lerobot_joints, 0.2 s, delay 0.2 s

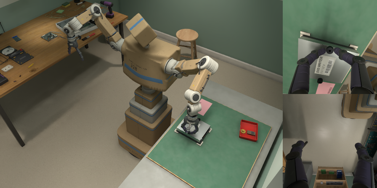R joints -3 146 9 97 -78 55 21, 309 -468 268, 0 0 -100, 0 100 0, 126, tips 0 -74 146, 0 74 147. L joints -10 133 -16 110 -45 29 -131, 292 533 78, 0 0 -100, 30 -95 0, 20, tips 0 19 145, 0 -18 146. Torso joints 391. Base. Camera 1236 888 1386, -56 -44 -70, -60 80 -2
{"right_j1.pos": -2.8, "right_j2.pos": 146.4, "right_j3.pos": 8.8, "right_j4.pos": 96.7, "right_j5.pos": -78.0, "right_j6.pos": 55.1, "right_j7.pos": 21.0, "right_grip.pos": 100, "right_thumb_x.pos": 0.0, "right_thumb_y.pos": -74.4, "right_thumb_z.pos": 146.1, "right_index_x.pos": 0.0, "right_index_y.pos": 73.6, "right_index_z.pos": 146.7, "left_j1.pos": -10.2, "left_j2.pos": 133.2, "left_j3.pos": -15.8, "left_j4.pos": 110.1, "left_j5.pos": -44.8, "left_j6.pos": 28.8, "left_j7.pos": -130.9, "left_grip.pos": 16, "left_thumb_x.pos": 0.0, "left_thumb_y.pos": 18.5, "left_thumb_z.pos": 145.4, "left_index_x.pos": 0.0, "left_index_y.pos": -18.1, "left_index_z.pos": 146.2, "t1.pos": 391.5, "forward.pos": 0.0, "left.pos": 0.0, "turn_left.pos": 0.0}

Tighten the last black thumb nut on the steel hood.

{"right_j1.pos": -2.9, "right_j2.pos": 146.4, "right_j3.pos": 8.8, "right_j4.pos": 96.7, "right_j5.pos": -77.9, "right_j6.pos": 55.1, "right_j7.pos": 21.0, "right_grip.pos": 100, "right_thumb_x.pos": 0.0, "right_thumb_y.pos": -74.4, "right_thumb_z.pos": 146.1, "right_index_x.pos": 0.0, "right_index_y.pos": 73.6, "right_index_z.pos": 146.8, "left_j1.pos": -8.7, "left_j2.pos": 127.8, "left_j3.pos": -10.4, "left_j4.pos": 109.2, "left_j5.pos": -53.9, "left_j6.pos": 27.0, "left_j7.pos": -78.5, "left_grip.pos": 19, "left_thumb_x.pos": 0.0, "left_thumb_y.pos": 20.9, "left_thumb_z.pos": 145.4, "left_index_x.pos": 0.0, "left_index_y.pos": -20.3, "left_index_z.pos": 146.2, "t1.pos": 391.5, "forward.pos": -0.1, "left.pos": 0.0, "turn_left.pos": 0.0}
